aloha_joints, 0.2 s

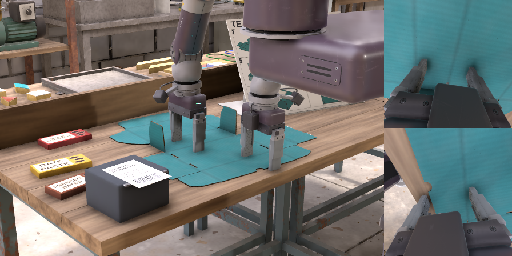R joints -31 47 56 74 -30 2 -29, 334 -29 14, 4 0 -100, 100 -1 4, 84. L joints -18 78 21 47 0 34 -73, 523 43 15, 0 0 -100, -100 0 0, 84. Torso joints 861. Base. Camera -585 819 493, 77 -55 -31, -58 -81 0
[-0.307, 1.354, 0.363, 0.827, 0.000, 0.600, -1.269, 0.89, -0.533, 0.813, 0.983, 1.290, -0.531, 0.032, -0.502, 0.89, 0.861, 0.000, 0.000, 0.000]

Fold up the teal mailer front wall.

[-0.307, 1.397, 0.353, 0.799, 0.010, 0.596, -1.272, 0.91, -0.510, 0.863, 0.894, 1.308, -0.523, 0.041, -0.532, 0.88, 0.860, 0.000, 0.000, 0.000]
